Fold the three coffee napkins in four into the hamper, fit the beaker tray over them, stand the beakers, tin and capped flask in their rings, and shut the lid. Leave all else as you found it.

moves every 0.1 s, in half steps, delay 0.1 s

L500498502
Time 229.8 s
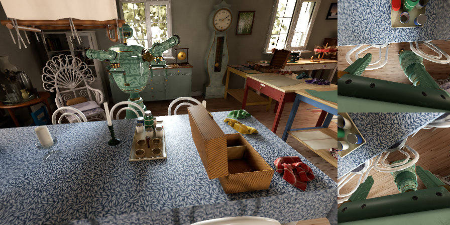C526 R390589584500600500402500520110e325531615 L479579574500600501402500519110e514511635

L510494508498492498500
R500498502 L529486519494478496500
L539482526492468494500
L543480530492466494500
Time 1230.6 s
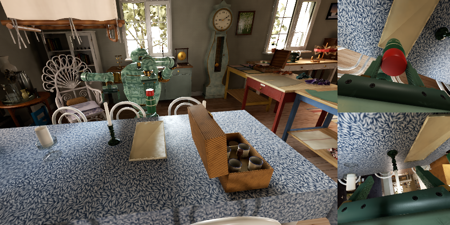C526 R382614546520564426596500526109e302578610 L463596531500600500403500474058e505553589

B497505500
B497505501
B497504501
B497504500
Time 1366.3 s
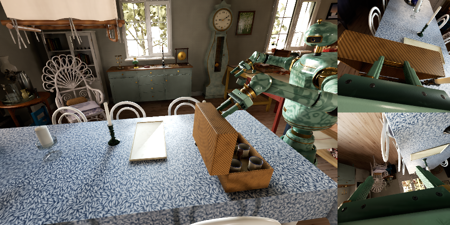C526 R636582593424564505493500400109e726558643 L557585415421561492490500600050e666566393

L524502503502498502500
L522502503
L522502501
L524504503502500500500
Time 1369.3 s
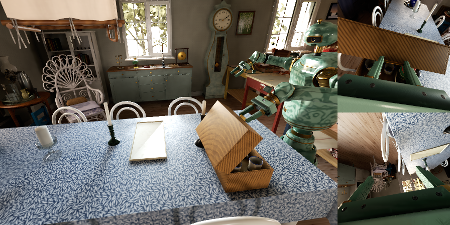C526 R636582593424564505493500400109e726558643 L587594418417556491489500599050e691555380

L520516503
L518516501
L518516501
L518518503
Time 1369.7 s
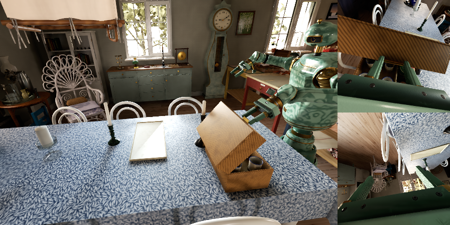C526 R636582593424564505493500400109e726558643 L591597419417556492490500599050e693554380

L518518503
L518518501
L516520501
L516520501
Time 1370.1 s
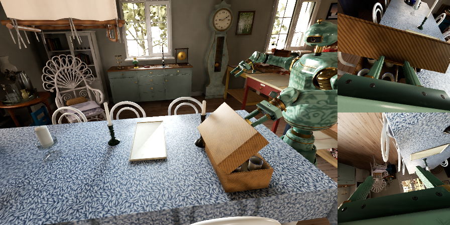C526 R636582593424564505493500400109e726558643 L596601419417556492490500599050e696553379

L516520501
L514520501
L514520501
L514522501
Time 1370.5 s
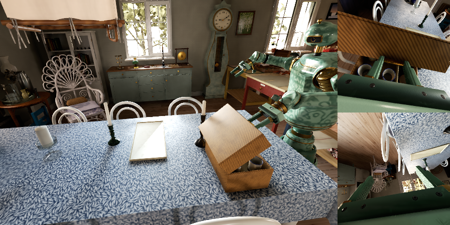C526 R636582593424564505493500400109e726558643 L600605420417556492489500599050e697552379

L514522501
L512522501
L512522501
L512522501
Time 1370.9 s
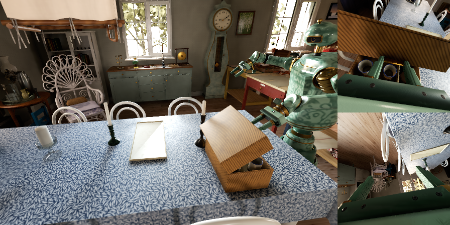C526 R636582593424564505493500400109e726558643 L603610420417556491490500599050e698552379

L510522502
L510522502
L510524502
L510524502
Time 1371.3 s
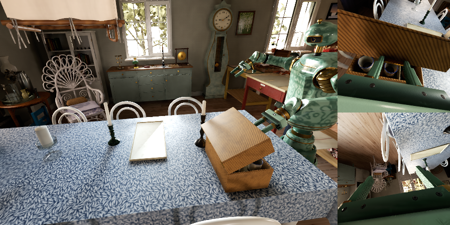C526 R636582593424564505493500400109e726558643 L606615420417556491490500599050e697552379

L508524502
L508524502
L506522502
L504514500
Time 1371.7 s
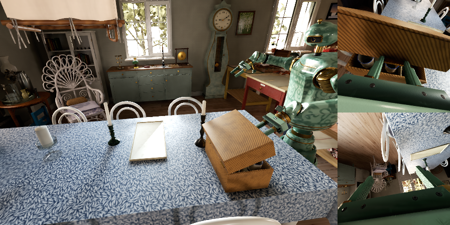C526 R636582593424564505493500400109e726558643 L608619421417556491489500599050e697553379

L500506500
hold
hold
L500506500
